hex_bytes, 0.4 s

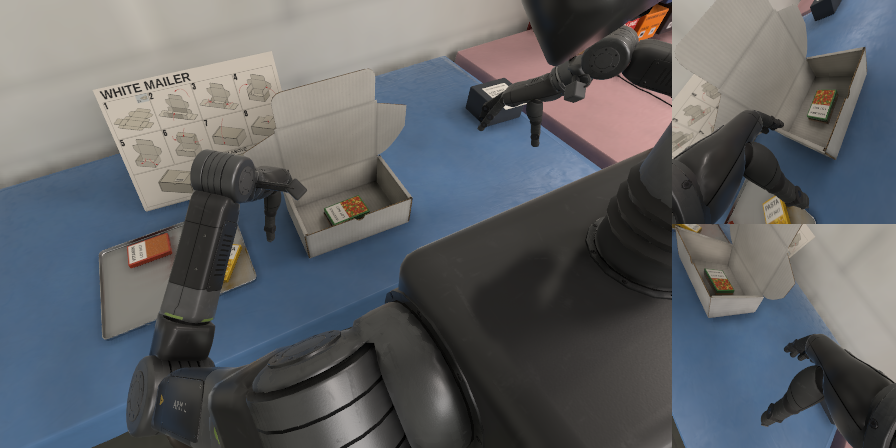R 345 523 663, -1 100 0, -82 0 58, 96, tips 15 -10 124, 21 105 125, 4 104 126, -12 105 121, -28 103 103. L -143 554 490, 0 100 1, -25 1 -97, 96, tips 16 17 121, 21 -106 124, 4 -111 123, -13 -111 119, -28 -108 99. Base. Camera 1454, -5 77 63, 100 6 0

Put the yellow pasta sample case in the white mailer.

8077FE7FC800800800000800800800800800800800800800800800800800800800595A3382E7FF7F7236000800800800800800800800800800800800800800800800800800800
